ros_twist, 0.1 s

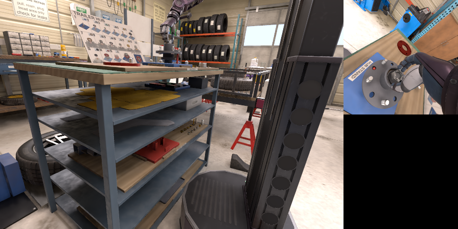R 439 -169 1002, 0 -1 -100, 23 97 -1, 40, tips 12 13 105, 20 66 105, 5 65 105, -8 33 56, -18 33 50. Base. Camera 131 707 891, 28 -91 -30, -95 -31 5

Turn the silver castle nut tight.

twist: {linear: {x: -0.001, y: 0.004, z: 0.002}, angular: {x: 0.03, y: -0.01, z: 1.97}}
gripper: {position: 0.030}
thumb: {thumb_x: 0.000, thumb_y: 0.030, thumb_z: 0.000}
index: {index_x: 0.000, index_y: -0.026, index_z: 0.000}
middle: {middle_x: 0.000, middle_y: -0.020, middle_z: 0.000}
ring: {ring_x: 0.000, ring_y: 0.000, ring_z: 0.000}
little: {little_x: 0.000, little_y: 0.000, little_z: 0.000}
cmd_vel: {linear: {x: 0.000, y: 0.000}, angular: {z: 0.00}}
